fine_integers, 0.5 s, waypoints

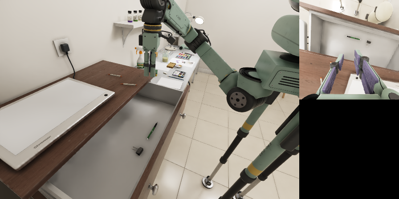R 622 119 331, -1 0 -100, -24 97 0, 30. Camera 407 608 566, 32 -74 -59, -90 -43 4
62202,11939,33095,3817,-31122,-37,3010

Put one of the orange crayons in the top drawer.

77802,4976,29004,5603,-30935,43,3011
